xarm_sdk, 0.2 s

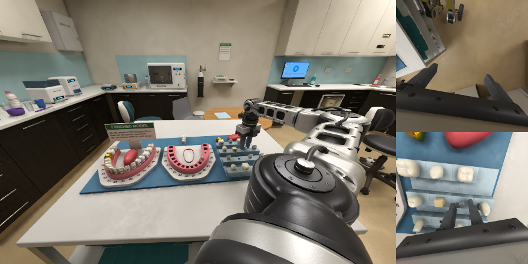R 181 -674 908, 0 0 -100, -55 -84 0, 28. L 377 298 1240, 0 0 -100, 0 100 0, 110. Base. Head -58 28. Camera 88 -78 1284, 47 -75 -47, -85 -53 0
right.set_servo_cartesian([180.8, -674.2, 907.9, -179.8, 0.0, -33.3])
right.set_gripper_position(215)
left.set_servo_cartesian([377.0, 298.1, 1240.5, 180.0, 0.0, -179.9])
left.set_gripper_position(850)
base.move(0.0, 0.0, 0.0)
head.move(-58.1, 28.0)

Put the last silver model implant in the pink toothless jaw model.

right.set_servo_cartesian([181.0, -674.3, 900.8, -179.9, -0.1, -33.3])
left.set_servo_cartesian([376.9, 298.2, 1240.5, 180.0, 0.0, -179.9])
base.move(-0.2, 0.0, 0.0)
head.move(-58.0, 28.0)
